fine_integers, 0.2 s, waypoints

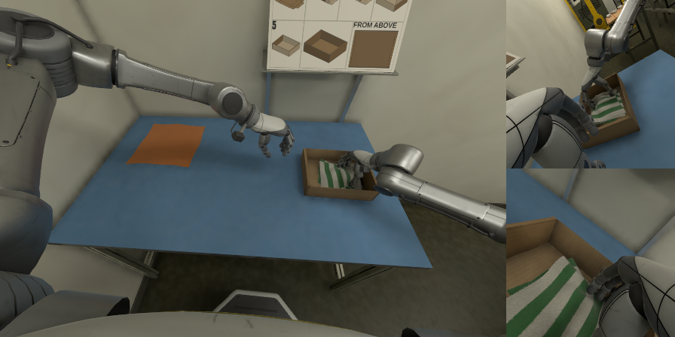R 622 -322 830, 1 9 -100, 98 18 3, 73, tips 11 6 134, 25 96 135, 6 96 135, -11 96 131. L 561 -32 986, 4 -13 -99, -28 95 -14, 33, tips 15 -26 134, 25 -75 135, 6 -76 135, -11 -76 132. Base. Head 5 50. Camera 132 5 1413, 64 6 -77, 9 -100 0
62236,-32155,82975,-19769,-23785,-1213,7340,1132,610,13375,2495,9590,13533,608,9551,13523,-1127,9640,13138,56055,-3179,98587,-4390,30825,-2167,3288,1461,-2646,13405,2488,-7531,13478,614,-7578,13486,-1125,-7590,13160,0,0,0,864,8713

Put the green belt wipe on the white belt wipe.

62252,-32164,84631,-19768,-23797,-1247,7390,1138,549,13379,2490,9527,13532,604,9483,13523,-1130,9591,13137,57796,-514,97883,-5719,30564,-1993,4849,1261,-1746,13405,2488,-8431,13578,614,-8478,13586,-1125,-8490,13160,-2,-1,-4,865,8707
